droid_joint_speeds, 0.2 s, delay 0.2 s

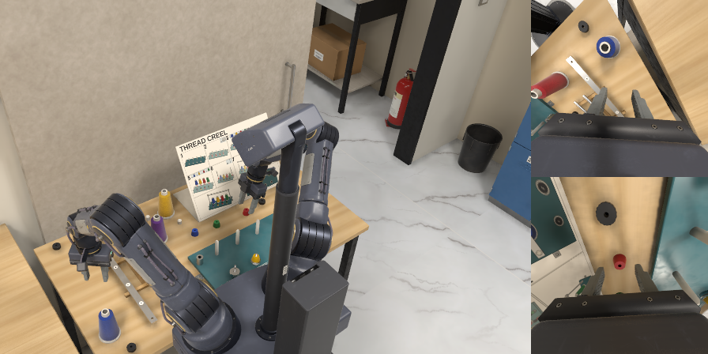R joints 35 49 20 88 -28 46 -92, 498 -311 40, 0 25 -97, -100 0 0, 55. L joints 8 15 -8 112 -23 50 -41, 388 328 182, 0 0 -100, 65 76 0, 44. Torso joints 575. Base. Camera -657 625 1436, 57 -51 -64, -62 -78 7

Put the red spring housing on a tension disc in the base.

[0.00, 0.04, -0.02, -0.01, -0.01, -0.04, 0.00, 0.50, 0.00, 0.00, 0.00, 0.00, 0.00, 0.00, 0.00, 0.60, 0.000, 0.000, 0.000, 0.00]
